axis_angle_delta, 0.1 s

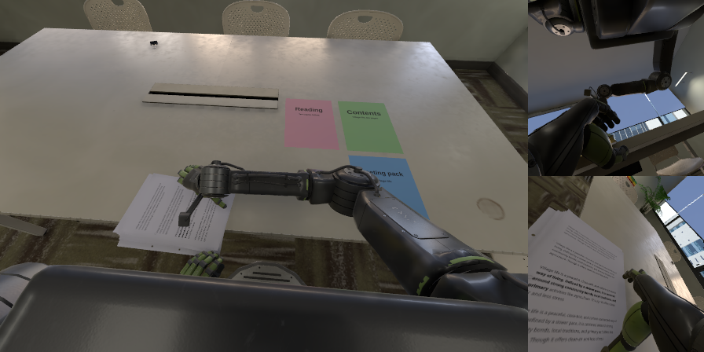R 358 219 770, 14 -4 -99, 45 89 3, 96, tips 16 -36 107, 21 129 107, 3 130 108, -13 131 104, -30 124 84. L 159 135 749, 83 -53 -18, -21 0 -98, 40, tips 15 -19 124, 21 -75 126, 4 -74 125, -12 -74 122, -27 -76 109. Base. Head 5 58. Camera 88 7 1324, 54 4 -84, 8 -100 0

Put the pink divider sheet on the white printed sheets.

right position: 1.4 -1.6 0.0; rotation: -0.01 -0.01 -1.00 9.1; thumb: 0.0 -0.1 0.0; index: 0.0 0.0 0.0; middle: 0.1 0.0 0.0; ring: 0.0 0.0 0.0; little: 0.0 0.1 -0.1
left position: 0.7 -4.7 0.1; rotation: -0.28 -0.06 -0.96 2.1; thumb: 0.0 0.1 0.0; index: 0.0 0.0 0.0; middle: 0.0 0.0 0.0; ring: 0.0 0.0 0.0; little: 0.0 0.0 0.0
base: 0.0 0.0 0.0
head: -0.1 -0.1
